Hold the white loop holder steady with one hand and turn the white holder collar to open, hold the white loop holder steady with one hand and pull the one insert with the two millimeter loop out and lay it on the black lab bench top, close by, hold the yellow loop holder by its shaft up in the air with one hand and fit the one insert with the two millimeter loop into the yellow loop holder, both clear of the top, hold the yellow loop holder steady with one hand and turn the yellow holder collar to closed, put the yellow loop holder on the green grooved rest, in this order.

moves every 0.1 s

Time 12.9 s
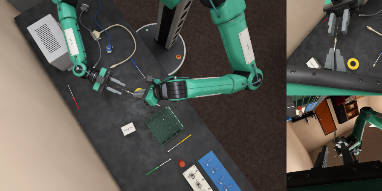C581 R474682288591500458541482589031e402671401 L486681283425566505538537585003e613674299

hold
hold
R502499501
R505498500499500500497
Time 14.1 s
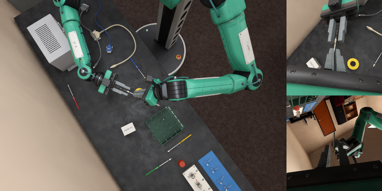C581 R481681285592501460540482590016e405670397 L486681283425566505538537585003e613674299

hold
R500498501499500500497
hold
R500499502500500500497
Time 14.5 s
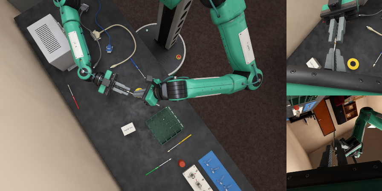C581 R481681285592500460540483590010e405670396 L486681283425566505538537585003e613674299

hold
R499499502500500500497
hold
R500499501500500500497
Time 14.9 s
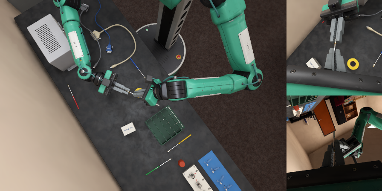C581 R481681285592501460540483590006e405670396 L486681283425566505538537585003e613674299

hold
hold
R500499502500500500507
L500499502500501500500
hold
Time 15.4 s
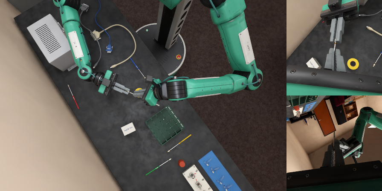C581 R481681285591501460540482590005e405670396 L486681283425566505538537585003e613674299

hold
hold
hold
R500498502478500509500
R500498502457499519500
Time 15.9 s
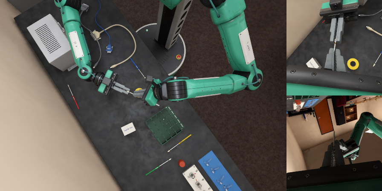C581 R481681285591501459540507591005e406671397 L486681283425566505539537584003e613674299

R500499502451499522500
R500499501450499521500
R500499502450499521500
R500499502450499522500
